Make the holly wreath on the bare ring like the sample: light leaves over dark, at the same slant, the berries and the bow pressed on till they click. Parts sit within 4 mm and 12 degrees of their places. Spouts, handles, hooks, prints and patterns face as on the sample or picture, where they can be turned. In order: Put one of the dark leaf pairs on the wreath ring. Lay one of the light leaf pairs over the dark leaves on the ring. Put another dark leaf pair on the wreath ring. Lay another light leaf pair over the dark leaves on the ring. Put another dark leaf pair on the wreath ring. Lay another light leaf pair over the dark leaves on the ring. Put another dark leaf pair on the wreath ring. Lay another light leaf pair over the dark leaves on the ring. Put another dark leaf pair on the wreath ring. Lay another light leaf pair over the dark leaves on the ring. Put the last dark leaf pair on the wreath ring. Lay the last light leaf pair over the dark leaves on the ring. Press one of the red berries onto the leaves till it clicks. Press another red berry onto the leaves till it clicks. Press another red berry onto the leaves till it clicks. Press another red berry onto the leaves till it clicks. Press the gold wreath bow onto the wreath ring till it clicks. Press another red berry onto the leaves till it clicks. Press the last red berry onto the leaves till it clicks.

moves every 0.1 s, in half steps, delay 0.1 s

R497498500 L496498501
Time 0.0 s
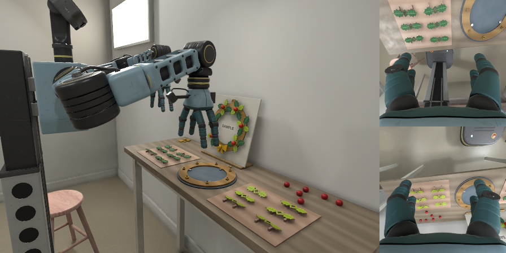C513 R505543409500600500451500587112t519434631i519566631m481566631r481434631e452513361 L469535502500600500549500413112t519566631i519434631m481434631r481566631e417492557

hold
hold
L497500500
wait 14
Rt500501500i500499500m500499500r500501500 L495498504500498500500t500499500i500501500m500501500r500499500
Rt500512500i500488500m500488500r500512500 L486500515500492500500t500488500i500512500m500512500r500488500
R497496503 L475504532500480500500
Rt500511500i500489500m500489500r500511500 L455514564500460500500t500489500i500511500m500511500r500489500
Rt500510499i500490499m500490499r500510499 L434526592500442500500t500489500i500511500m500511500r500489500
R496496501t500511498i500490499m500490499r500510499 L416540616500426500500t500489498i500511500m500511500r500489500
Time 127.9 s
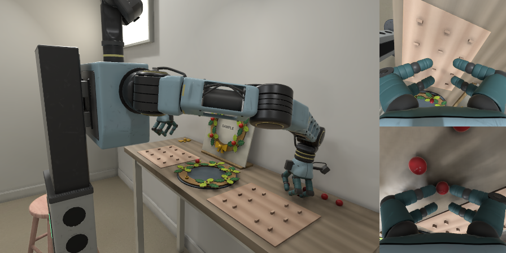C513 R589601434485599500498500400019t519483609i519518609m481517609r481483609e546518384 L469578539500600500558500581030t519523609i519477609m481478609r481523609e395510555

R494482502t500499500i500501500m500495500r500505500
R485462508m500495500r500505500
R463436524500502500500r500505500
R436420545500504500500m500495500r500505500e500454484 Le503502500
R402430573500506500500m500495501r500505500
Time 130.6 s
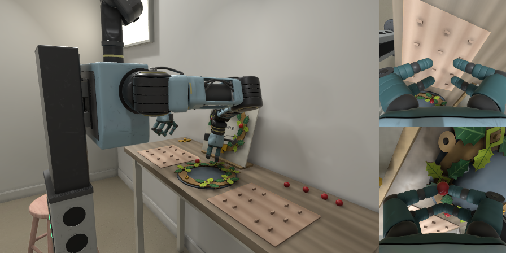C513 R525594495485599503481500402012t519486607i519515608m481505607r481496607e539514422 L469578539500600500558500581030t519523609i519477609m481478609r481523609e395511555

R502500496
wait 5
R499500496
R499502496
R499506496
R499510496
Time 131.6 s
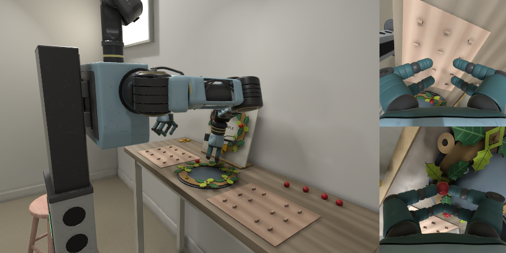C513 R525595495485599503481500402012t519486607i519515608m481505607r481496607e540514421 L469578539500600500558500581030t519523609i519477609m481478609r481523609e395511555

R500512497
R500514497
R500514497
R500514497
R500518497
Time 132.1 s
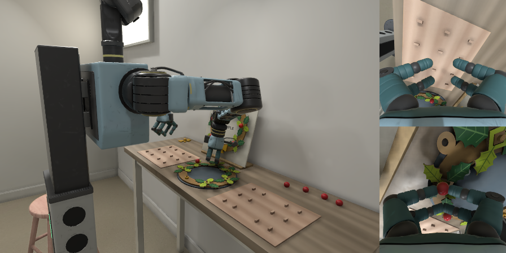C513 R525597495485599503481500402012t519486607i519514608m481505607r481496607e539516422 L468578539501600500558500581030t519523609i519477609m481478609r481523609e395511555

R500518497
R500518497t500510494i500483487
R502500499500500500500
hold
R500500497
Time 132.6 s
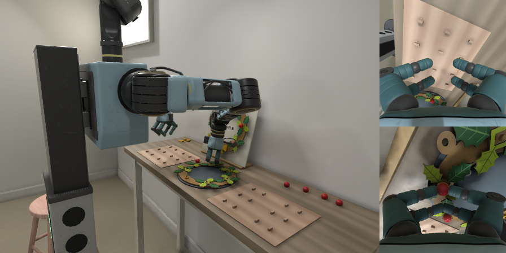C513 R525597495487599503481500402012t519486606i519514606m481505607r481496607e539516422 L468578539501600500558500581030t519523609i519477609m481478609r481523609e395510555

Rt500511493
hold
hold
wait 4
R500500497500500503500t500508495i500487491m500488490r500512490
R500498497t500503498i500495497m500496497r500504497
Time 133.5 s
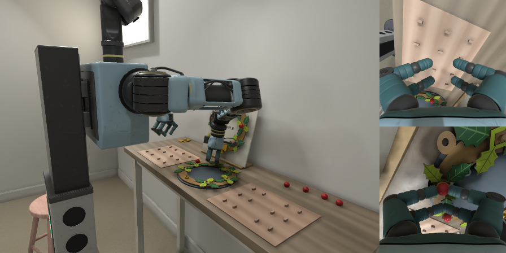C513 R525597495486599503481500402012t519486607i519514607m481505607r481496607e539516422 L469578539500600500558500581030t519523609i519477609m481478609r481523609e395511555

R500496497t500499500i500501500m500501500r500499500
R500492494t500497500i500503500m500503500r500497500
R503478492t500495500i500505500m500505500r500495500
R510462481500502500500t500491501i500509501m500514500r500485500
R527448455500506500500t500491502i500508502m500513501r500485501
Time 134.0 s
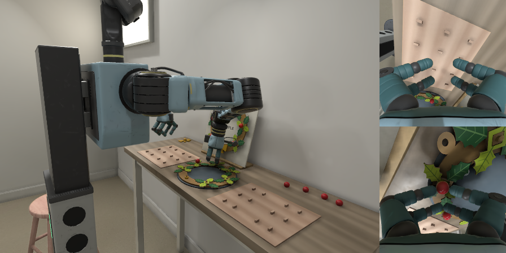C513 R525595494485599503481500402020t519482607i519519607m481509608r481492608e540515421 L469578539500600500558500581030t519523609i519477609m481478609r481523609e395511555

R550446424500510500500t500497501i500503501m500511501
R582458391500516500500t500500501
R608476368500518500500
R626492361498522501500
R637498367498524501500
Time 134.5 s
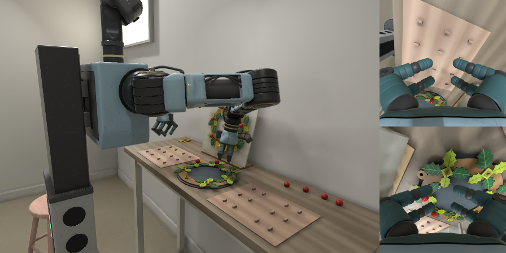C513 R539587477486599505473501404030t519477609i519523609m481522609r481478609e545509404 L469578539501600500558500581030t519523609i519477609m481478609r481523609e395511555

R644500385498524501500e503500407
R647500404499524498500e500504436
R648502426499524498500e499506472
R644506446499522498500
R629520465499520498500
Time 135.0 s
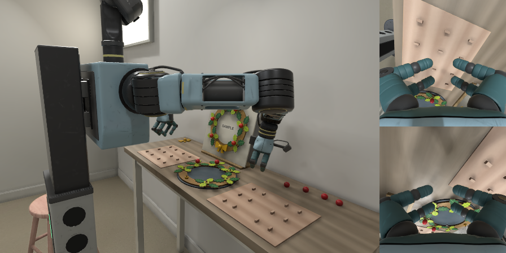C513 R567587457486599507457500410030t519477609i519523609m481522609r481478609e547510385 L469578539500600500558500581030t519523609i519477609m481478609r481523609e395510555

R608534480499516498500
R574542491499512498500
R546538497
R521528500
R507518499
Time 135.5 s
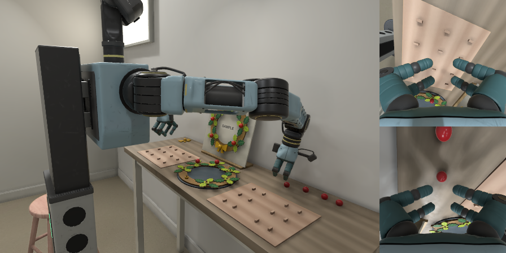C513 R585594453486599507449499414030t519477609i519523609m481522609r481478609e547515392 L469578539500600500558500581030t519523609i519477609m481478609r481523609e395511555

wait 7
R497498500
hold
hold
R497504497
R497510497
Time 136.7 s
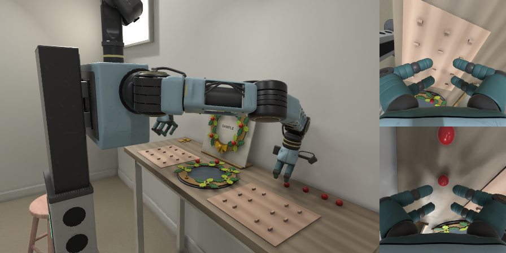C513 R586595453487599507449500414030t519477609i519523609m481522609r481478609e547516393 L469578539500600500558500581030t519523609i519477609m481478609r481523609e395511555

R497520497
R497526497
R497524497
R499520498
hold
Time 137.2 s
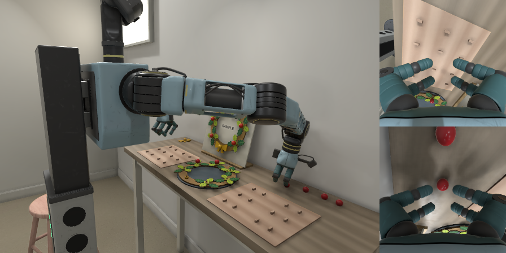C513 R586599453487599507449500414030t519477609i519523609m481522609r481478609e546518394 L469578539500600500558500581030t519523609i519477609m481478609r481523609e395511555

hold
hold
hold
R499500498502500499500t500505500i500496500m500495500r500505500
hold
Rt500505500i500496500r500505500
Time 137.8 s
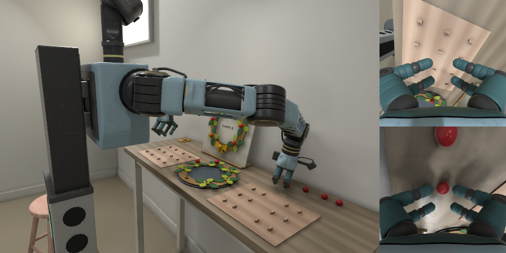C513 R586601453487599508449500414026t519479609i519522609m481520609r481479609e546519394 L469578539500600500558500581030t519523609i519477609m481478609r481523609e395511555

R497500497t500505500i500496500m500495500r500505500
Rt500505500i500496500m500495500r500505500
R497496497t500505500i500496500r500505500
R494482500500502500500t500499500i500500501m500495500r500505500
R487462506500504500500t500499500i500501500m500495500r500505500
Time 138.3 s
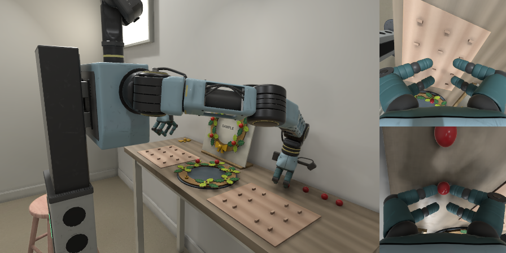C513 R586601453487599508449500414016t519486609i519518609m481514609r481487609e546519394 L469578539500600500558500581030t519523609i519477609m481478609r481523609e395511555

R466436519500512500500r500505500
R437420534500520500500m500495501r500505500
R401430554500532500500m500495501r500505500
R375452570500540500500m500495500r500505500e500456503
R354478582500546500500t500503498i500495497m500497497r500503497e500468527
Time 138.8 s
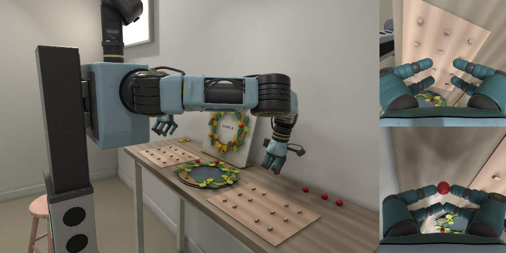C513 R575589459489599509439501421018t519484609i519519609m481507610r481493609e547512390 L469578539500600500558500581030t519523609i519477609m481478609r481523609e395511555

R347492589501548502500t500509494i500487492m500491491r500510491
R350500586500548503500t500513491i500482487m500485485r500515485
R363504577500544503500t500512491i500482487m500484485r500516485
R390516559501534502500
R421528543501524502500t500511492
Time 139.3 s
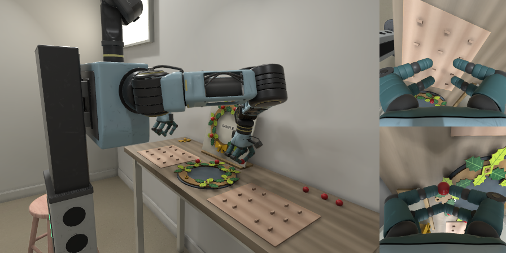C513 R547588477493599512417501444012t519487607i519516608m481505607r481496607e546507397 L469578539500600500558500581030t519523609i519477609m481478609r481523609e395510555

R453534522501514502500
R479534510
R493524501
R499518498
hold
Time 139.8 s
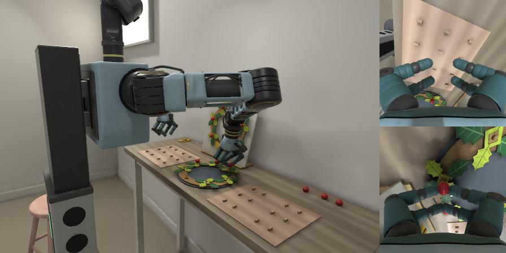C513 R540594481493599513412500452012t519487607i519516608m481505607r481496607e546509403 L469578539500600500558500581030t519523609i519477609m481478609r481523609e395510555

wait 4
R500500497
R502502496
R502508496
R500510497
R499514498
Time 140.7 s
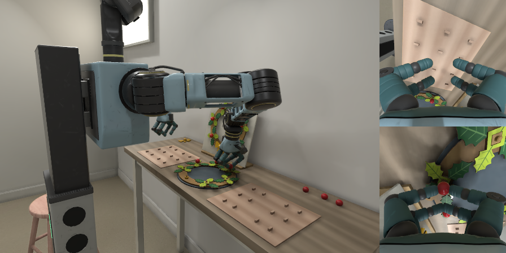C513 R540595481493599513412500452012t519487607i519516608m481505607r481496607e546510403 L469578539500600500558500581030t519523609i519477609m481478609r481523609e395510555

R499514498
R499514498
R499514496
R499518496
R500518497501500502500
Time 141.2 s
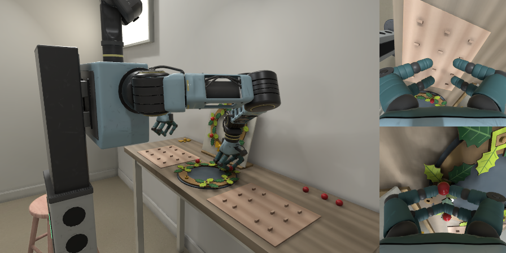C513 R540597481494599513412501452012t519487607i519515608m481505607r481496607e545511404 L468578539501600500558500581030t519523609i519477609m481478609r481523609e395510555

R500520497
R502500499500500500500
R500500497
R499500498501500502500
hold
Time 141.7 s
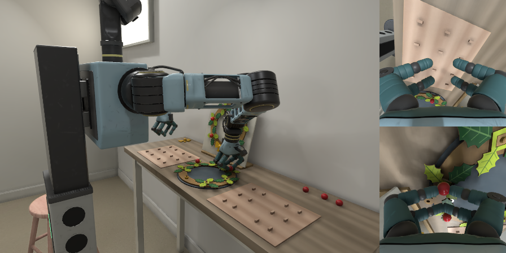C513 R540597481494599512413501452012t519488606i519516607m481505607r481496607e545511404 L468579539500600500558500581030t519523609i519477609m481478609r481523609e395510555

hold
hold
R497500497t500508495i500487492m500489491r500511491 L502498506500494500500t500503501i500497501m500496502r500504501
Rt500502499i500496498m500497498r500503498 L507498518500488500500
R497498497t500499500i500501500m500501500r500499500 L516498537500476500500
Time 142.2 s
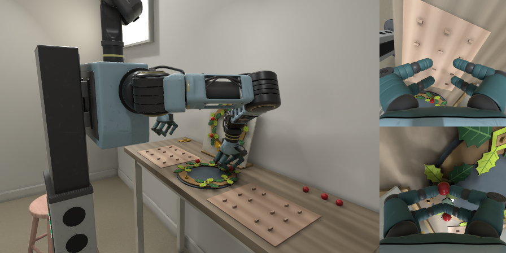C513 R540597481493599513413501452012t519488607i519516607m481505607r481496607e546511404 L469578539500600500558500581031t519524610i519477609m481477609r481523609e395510555

R500492497t500497500i500503500m500503500r500497500 L523500554500466500500i500498501r500501501
R503478495t500495500i500505500m500506500r500494500 L532500570500456500500r500501501
R511462491501504502500t500490501i500509502m500514500r500485500 L537498582500450500500
R530450477504512502500t500492501m500514501r500486501 L539498588502446499500
R555448460505524503500t500496501i500504501r500489501 L538498589502444499500
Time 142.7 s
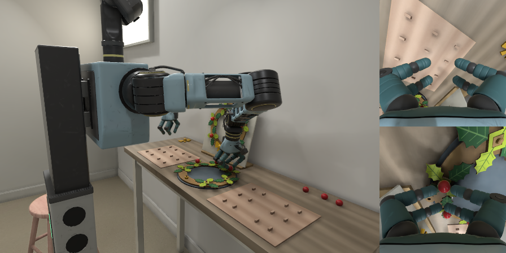C513 R541594481493599513412500452023t519482607i519521608m481512608r481489608e546510403 L474579550500600499538501593036t519526610i519474611m481474610r481526611e398510555

R591460437508538503500i500499500r500494501 L538498589502444499500
R616478420511548504500t500501501 L541498589502444499500
R634492407514556504500t500500501 L541498589503444500500e559496504
R643498402514558504500 L541500589503444500500e562494501
R644500401515560502500i500499500 L539502591503444500500
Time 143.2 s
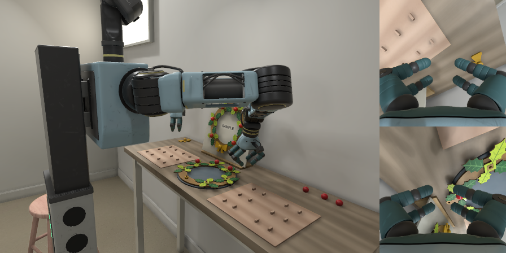C513 R558587469495598521403501475030t519478609i519523609m481522609r481478609e547508386 L482578568500600499500501600036t519526610i519474611m481474610r481526611e407510556

R646500399514560501500 L539512591502444499500
R644500401514562498500e488510444 L538532589502444499500
R646500399513562497500e489506457 L537554585502448499500
R644500401514562495500 L532572573503454500500
R644500401513560494500 L526580560503462500500
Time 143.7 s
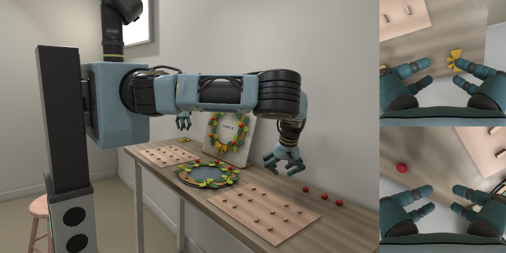C513 R587587449505595531402500517029t519477609i519523609m481522609r481478609e544511371 L490583587500600499462501593036t519526610i519474611m481474610r481526611e422512555

R640500405513558494500 L517570541504474499500
R634500407512556492500 L508552525503484497500
R616512420509550492500 L502532511
R594522434509542492500 L500518503
R564530458505530493500
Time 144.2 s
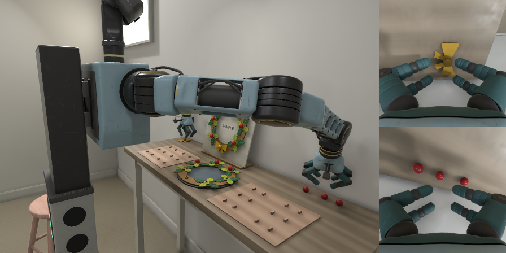C513 R616588430521591534416499554029t519477609i519523609m481522609r481478609e543514369 L495595595500600499446501584036t519526610i519474611m481474610r481526611e434520552

R539532474503518495500 L499504498
R518526490
R505516496
R498506501
R496502501
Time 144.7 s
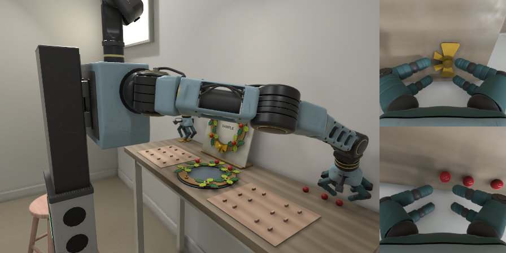C513 R625594424529590533424500565029t519477609i519523609m481522609r481478609e544518373 L495597595501600500446500584036t519526610i519474611m481474610r481526611e434520552

R496500501500500500500
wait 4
L496498498
hold
hold
hold
R494502502
R491508502
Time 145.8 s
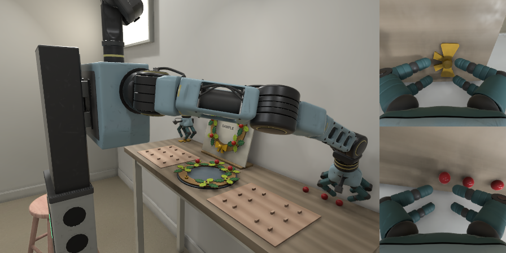C513 R625594424529590533424500565029t519477609i519523609m481522609r481478609e544518373 L495597595501600500446500584036t519526610i519474611m481474610r481526611e434520552

R491518502
R493524501
R497524500
R497518500
hold
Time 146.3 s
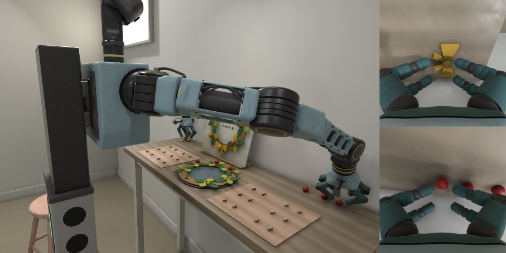C513 R624598425529590533424500565029t519477609i519523609m481522609r481478609e544520374 L495597595501600500446500584036t519526610i519474611m481474610r481526611e434520552

hold
hold
hold
R497500500t500505500i500495500m500495500r500505500
R497500500500502500500
Rt500505500i500495500m500495500r500505500
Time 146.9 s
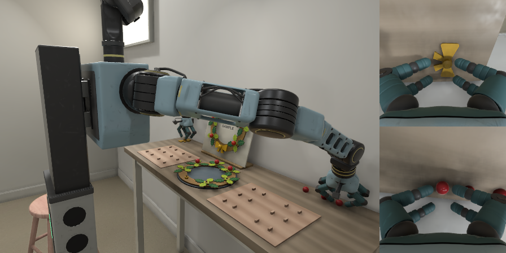C513 R624599425529590533424500565025t519479609i519521609m481521609r481479609e544521374 L495597595501600500446500584036t519526610i519474611m481474610r481526611e434520552

Rt500505500i500495500m500495500r500505500
Rt500505500i500495500m500495500r500505500
R496496498t500505500i500495500m500495500r500505500
R493482501t500499500i500500499m500495500r500505500
R486462505500498500500t500499499m500495500r500505500
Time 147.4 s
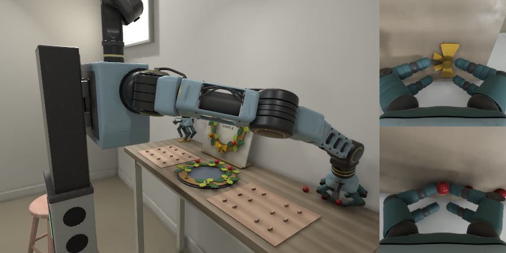C513 R624599425529590533425500566015t519485610i519516610m481514609r481487609e544521374 L495597595501600500446500584036t519526610i519474611m481474610r481526611e434520552

R463438516500494500500i500500499m500495500r500505500
R433428527498490501500m500495500r500505500
R396440545498484501500m500495500r500505500e484452442
R366462559500480500500m500499500r500501500e479464449
R345482569500476500500t500505497i500492495m500494495r500506495e483474459
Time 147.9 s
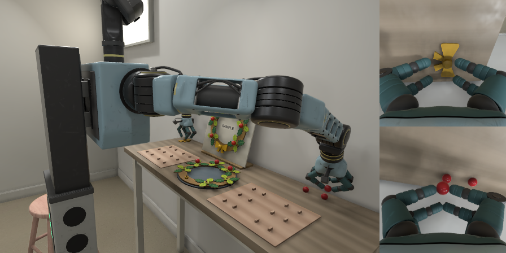C513 R613588430527590534421500562018t519483609i519517609m481507609r481493609e542514366 L495596595501600500446500584036t519526610i519474611m481474610r481526611e434520552

R335494575501474502500t500510493i500485489m500488489r500512489
R330498576501472502500t500513490i500481484m500484484r500516484
R329500578500472503500i500483486m500486486r500514486
R328500576500472503500t500512492i500483487m500486487r500514487
R329500578500472503500e511494525
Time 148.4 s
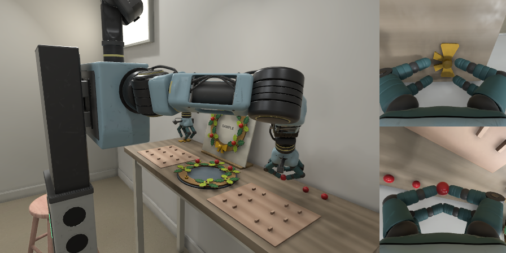C513 R581587445521590538412501547012t519486607i519514608m481505606r481495607e539510359 L495597595501600500446500584036t519526610i519474611m481474610r481526611e434520552

R329500578501474502500e517490538
R330500576501474502500
R329500575501474502500
R329500575500472503500
R329502575500472503500e527502601
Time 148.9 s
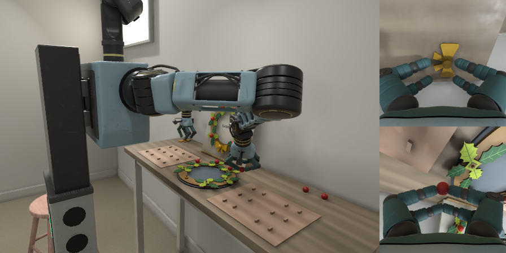C513 R548587461514590541405501531012t519486607i519515608m481505606r481495607e542509366 L495597595501600500446500584036t519526610i519474611m481474610r481526611e435520552

R330500576501472502500e523504618
R330500576500472500500e518506630
R333500577501474502500e508514639
R342500572501476502500e496518641
R357500564501478502500e484518634
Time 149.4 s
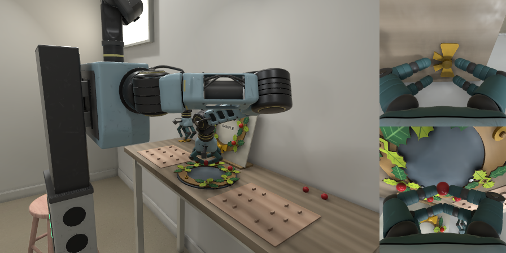C513 R514587478506590543401501513012t519486607i519515608m481505606r481495607e547510389 L494597596501600500446500584036t519526610i519474611m481474610r481526611e434520552

R386508549501482502500
R418514534501486502500 L497498497
R452522518
R477526507
R493524501
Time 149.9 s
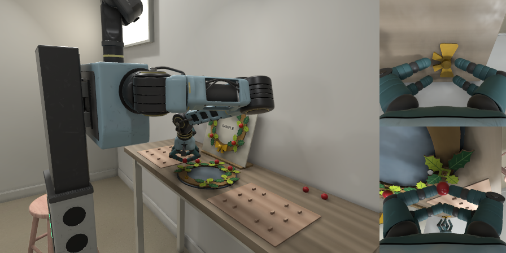C513 R495590487501590543400500502012t519486607i519515608m481505606r481495607e544514410 L494597596501600500446500584036t519526610i519474611m481474610r481526611e434520552

R499518498
hold
hold
hold
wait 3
R500500494
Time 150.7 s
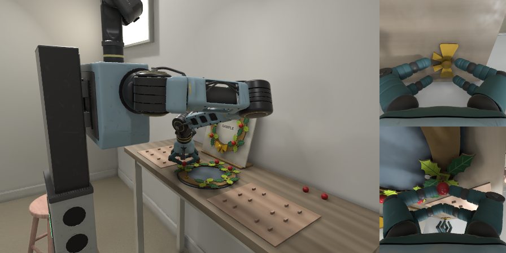C513 R495593487501590543400500502012t519486607i519515608m481505606r481495607e544517411 L494597596501600500446500584036t519526610i519474611m481474610r481526611e434520552

hold
hold
R502500496
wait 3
L497500497
R499500496 L495504497
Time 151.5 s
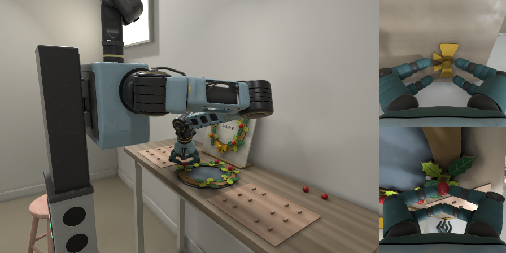C513 R495593487501590543400500502012t519486607i519515608m481505606r481495607e544517410 L494597596501600500446500584036t519526610i519474611m481474610r481526611e434520552

R498500494 L493508495501502502500
R498502494 L493510495
R498504494 L495512497
R499506496 L496512495
L497512497
